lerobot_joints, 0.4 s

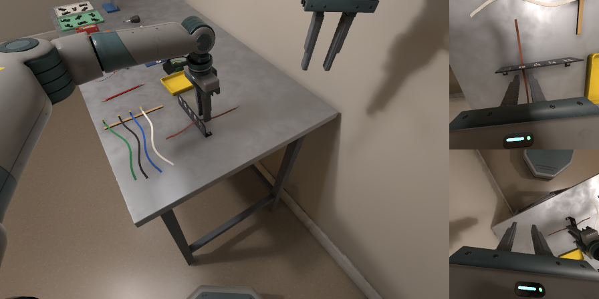R joints 110 35 -95 93 -73 96 -122, 627 -193 262, 0 0 -100, 0 100 0, 40. L joints 85 21 -91 80 86 -87 4, 686 91 35, 0 0 -100, 82 57 0, 25. Torso joints 657. Camera 132 2 555, 62 2 -79, 4 -100 0
{"right_j1.pos": 110.2, "right_j2.pos": 35.0, "right_j3.pos": -94.5, "right_j4.pos": 92.7, "right_j5.pos": -73.2, "right_j6.pos": 96.2, "right_j7.pos": -122.0, "right_grip.pos": 31, "left_j1.pos": 85.4, "left_j2.pos": 20.9, "left_j3.pos": -91.0, "left_j4.pos": 79.6, "left_j5.pos": 86.2, "left_j6.pos": -86.7, "left_j7.pos": 3.7, "left_grip.pos": 20, "t1.pos": 656.6}

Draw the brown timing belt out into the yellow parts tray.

{"right_j1.pos": 110.2, "right_j2.pos": 35.1, "right_j3.pos": -94.5, "right_j4.pos": 92.7, "right_j5.pos": -73.2, "right_j6.pos": 96.2, "right_j7.pos": -122.0, "right_grip.pos": 31, "left_j1.pos": 84.0, "left_j2.pos": 20.8, "left_j3.pos": -91.4, "left_j4.pos": 79.6, "left_j5.pos": 84.6, "left_j6.pos": -85.3, "left_j7.pos": 4.0, "left_grip.pos": 14, "t1.pos": 656.7}
